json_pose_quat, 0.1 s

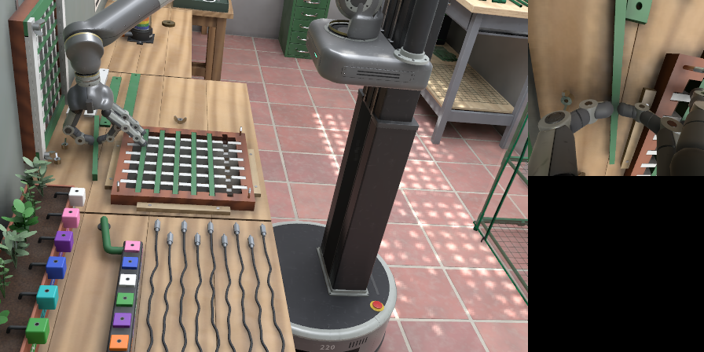R 721 117 800, -8 -1 -100, -99 -12 8, 5, tips 0 -16 157, 30 121 160, 0 12 159, -30 121 160. Base. Camera 512 1468 1600, -16 -83 -54, -99 10 13
{"arm": {"position": [0.721, 0.117, 0.800], "rotation": [0.031, 0.749, -0.662, -0.029], "gripper": 0.005, "thumb": [0.000, -0.016, 0.157], "index": [0.030, 0.121, 0.160], "middle": [0.000, 0.012, 0.159], "ring": [-0.030, 0.121, 0.160]}, "base": [0.000, 0.000, 0.000]}

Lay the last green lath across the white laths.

{"arm": {"position": [0.721, 0.117, 0.806], "rotation": [0.031, 0.749, -0.662, -0.028], "gripper": 0.000, "thumb": [0.000, -0.014, 0.156], "index": [0.030, 0.113, 0.166], "middle": [0.000, 0.008, 0.158], "ring": [-0.030, 0.113, 0.166]}}
